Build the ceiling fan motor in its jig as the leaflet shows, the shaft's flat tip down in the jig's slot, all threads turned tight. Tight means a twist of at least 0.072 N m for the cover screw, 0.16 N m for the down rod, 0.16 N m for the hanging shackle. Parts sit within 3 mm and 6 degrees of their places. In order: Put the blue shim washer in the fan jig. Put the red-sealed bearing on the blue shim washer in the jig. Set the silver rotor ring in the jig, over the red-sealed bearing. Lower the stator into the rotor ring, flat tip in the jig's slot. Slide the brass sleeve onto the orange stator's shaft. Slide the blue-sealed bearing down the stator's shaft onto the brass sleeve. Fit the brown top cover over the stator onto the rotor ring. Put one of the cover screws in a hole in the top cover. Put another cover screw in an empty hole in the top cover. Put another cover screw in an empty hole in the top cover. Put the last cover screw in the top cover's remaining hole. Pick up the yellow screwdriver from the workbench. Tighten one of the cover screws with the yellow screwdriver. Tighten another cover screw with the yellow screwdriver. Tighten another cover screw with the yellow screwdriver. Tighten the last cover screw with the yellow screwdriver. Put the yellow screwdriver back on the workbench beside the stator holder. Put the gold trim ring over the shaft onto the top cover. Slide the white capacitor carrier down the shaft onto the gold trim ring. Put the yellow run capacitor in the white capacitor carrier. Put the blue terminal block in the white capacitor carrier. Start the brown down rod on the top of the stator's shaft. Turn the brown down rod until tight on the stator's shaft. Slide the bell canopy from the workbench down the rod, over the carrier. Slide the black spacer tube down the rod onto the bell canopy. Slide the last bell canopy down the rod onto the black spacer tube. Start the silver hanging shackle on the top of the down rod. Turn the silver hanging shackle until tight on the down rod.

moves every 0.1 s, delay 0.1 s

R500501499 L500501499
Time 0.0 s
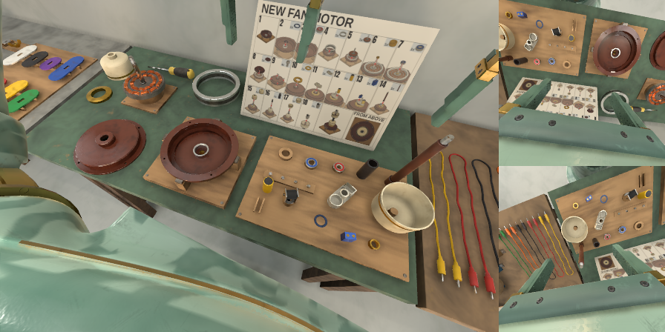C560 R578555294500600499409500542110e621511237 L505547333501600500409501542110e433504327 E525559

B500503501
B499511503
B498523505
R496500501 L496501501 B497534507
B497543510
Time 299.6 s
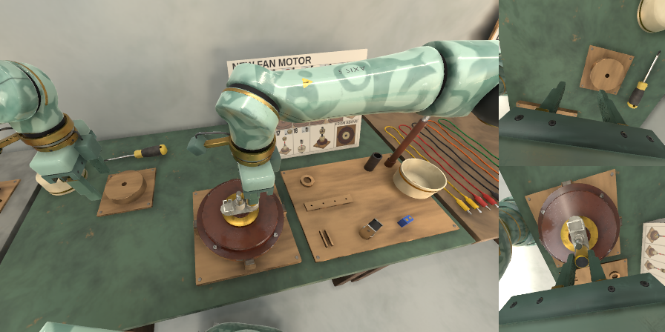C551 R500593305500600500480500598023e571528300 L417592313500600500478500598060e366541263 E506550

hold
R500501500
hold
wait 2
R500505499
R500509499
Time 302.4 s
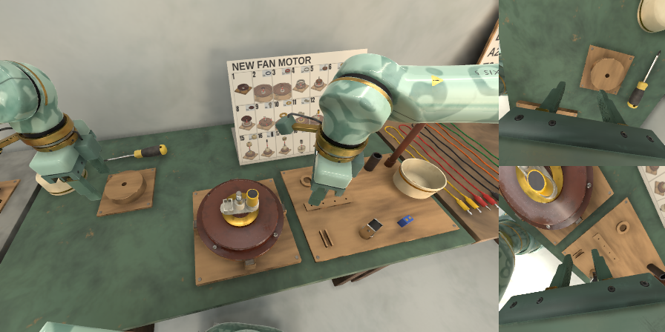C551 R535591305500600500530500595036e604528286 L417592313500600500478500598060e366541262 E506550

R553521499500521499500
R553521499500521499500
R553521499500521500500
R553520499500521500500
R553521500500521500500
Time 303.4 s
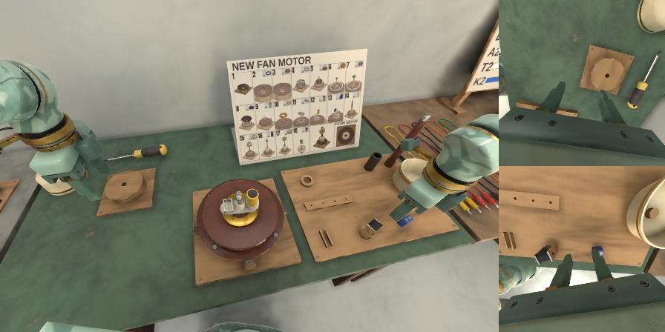C551 R590611305499600500588501548036e633541249 L417592313500600500478500598060e366541262 E506550

R512505500500505499500
hold
hold
hold
hold
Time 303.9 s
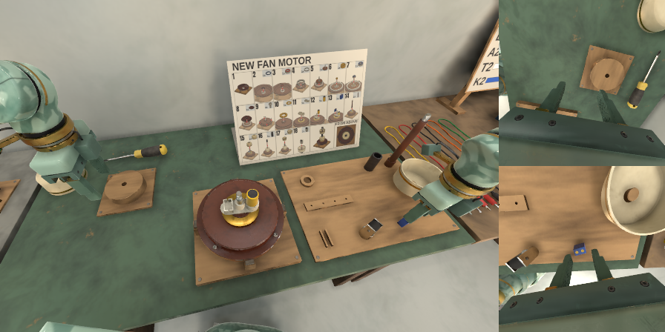C551 R598614305500600500592500538036e634542246 L417592313500600500478500598060e366541263 E506550

R497509499500496500500
R496517499500493500500
R497519499
R499515499
R500509500
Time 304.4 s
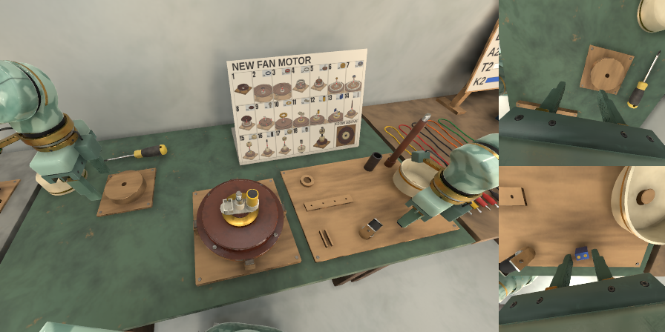C551 R597620305500600499590500544036e634543247 L417592313500600500478500598060e366541262 E506550

R500503500
hold
R500500499500500500464
R500501500
hold
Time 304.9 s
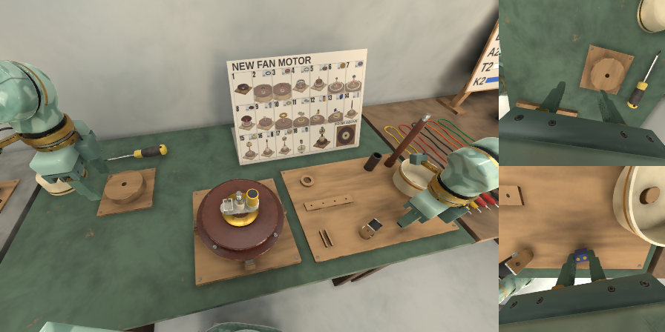C551 R597621305500600499590500544023e634544247 L417592313500600500478500598060e366541263 E506550

hold
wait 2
R494484499500495500500
R487467499500490500500
R473463499500487500500
R461470499500485500500
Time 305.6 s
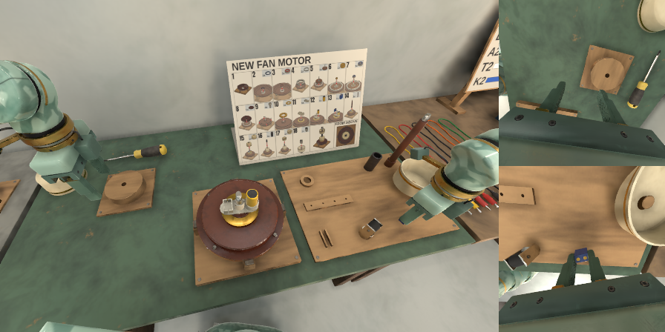C551 R594614305500600500587500550023e634542247 L417592313500600500478500598060e366541262 E506550

R454475500500484500500e490487527
R452476500500484500500
R451476499499484500500
R451476499500484501500
R452477498500484501500
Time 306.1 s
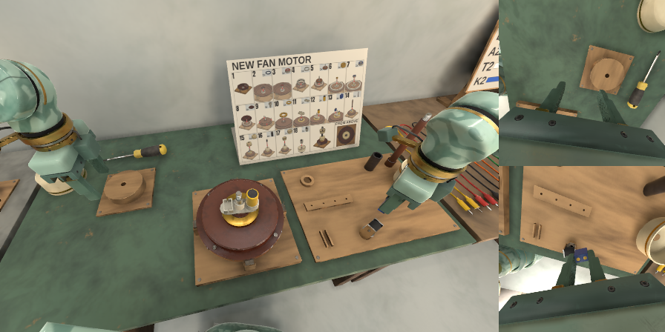C551 R572599304501600500569500572023e628535261 L417592313500600500478500598060e366541262 E506550

R452477499500484501500
R452477499499484500500
R452476499500484500500
R452476499500484500500
R452477499500484501500
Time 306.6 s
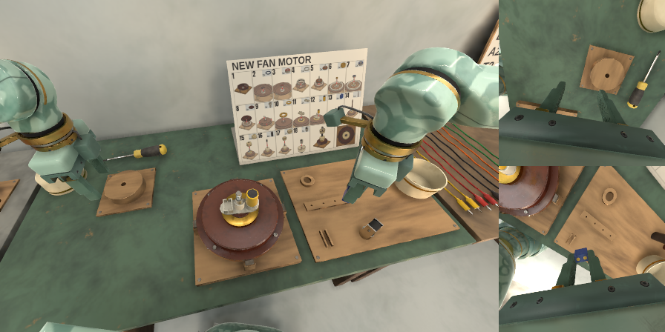C551 R547587304501600500546500589023e614528278 L417592313500600500478500598060e366541262 E506550

R450481498500484501500
R449485499500485501500
R448492499500485500500
R447498499500484500500
R447506499500484501500
